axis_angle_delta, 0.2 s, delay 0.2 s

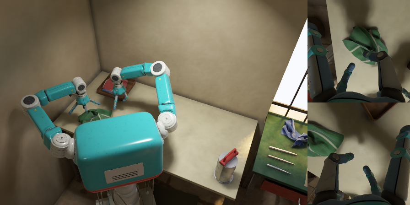R 494 -86 119, 0 -1 -100, -54 -84 1, 34, tips 0 -24 123, 96 0 109, 0 23 123, -96 0 109. L 456 147 127, 0 0 -100, 99 17 0, 30, tips 0 22 123, 96 0 108, 0 -22 123, -94 0 110. Base. Camera -881 63 1460, 68 -19 -71, -27 -96 0

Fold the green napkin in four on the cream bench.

right position: 2.1 4.2 -1.3; rotation: 0.01 0.02 1.00 14.8; gripper: 3.4; thumb: 0.0 0.0 0.0; index: 0.0 0.0 0.0; middle: 0.0 0.0 0.0; ring: 0.0 0.0 0.0
left position: -1.7 1.6 -2.6; rotation: -0.01 0.01 1.00 6.3; gripper: 3.0; thumb: 0.0 0.0 0.0; index: 0.0 0.0 0.0; middle: 0.0 0.0 0.0; ring: -0.3 0.0 -0.3
base: 0.0 0.0 0.0
